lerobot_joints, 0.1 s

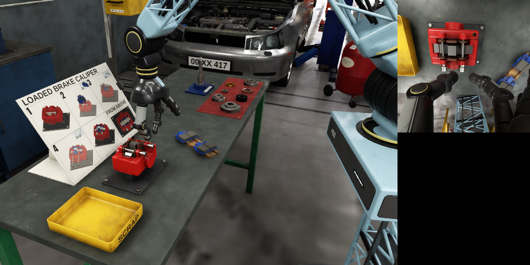R joints -13 37 -29 105 24 45 78, 702 -100 160, 0 0 -100, -27 -96 0, 20, tips 0 -23 176, 30 124 157, 0 21 178, -30 124 157. Torso joints 572. Base. Camera 468 720 620, 9 -87 -48, -99 -11 2
{"j1.pos": -12.8, "j2.pos": 36.8, "j3.pos": -28.5, "j4.pos": 104.9, "j5.pos": 23.7, "j6.pos": 44.5, "j7.pos": 77.6, "grip.pos": 13, "thumb_x.pos": 0.0, "thumb_y.pos": -23.2, "thumb_z.pos": 175.5, "index_x.pos": 30.3, "index_y.pos": 124.3, "index_z.pos": 157.1, "middle_x.pos": 0.0, "middle_y.pos": 20.6, "middle_z.pos": 178.1, "ring_x.pos": -30.3, "ring_y.pos": 124.3, "ring_z.pos": 157.1, "t1.pos": 571.9, "forward.pos": 0.0, "left.pos": 0.0, "turn_left.pos": 0.0}

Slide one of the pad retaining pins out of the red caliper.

{"j1.pos": -12.2, "j2.pos": 38.5, "j3.pos": -27.4, "j4.pos": 105.0, "j5.pos": 24.6, "j6.pos": 42.7, "j7.pos": 76.7, "grip.pos": 14, "thumb_x.pos": 0.0, "thumb_y.pos": -23.2, "thumb_z.pos": 175.6, "index_x.pos": 30.3, "index_y.pos": 124.7, "index_z.pos": 156.8, "middle_x.pos": 0.0, "middle_y.pos": 21.3, "middle_z.pos": 178.4, "ring_x.pos": -30.3, "ring_y.pos": 124.7, "ring_z.pos": 156.8, "t1.pos": 571.9, "forward.pos": 0.2, "left.pos": 0.0, "turn_left.pos": 0.0}
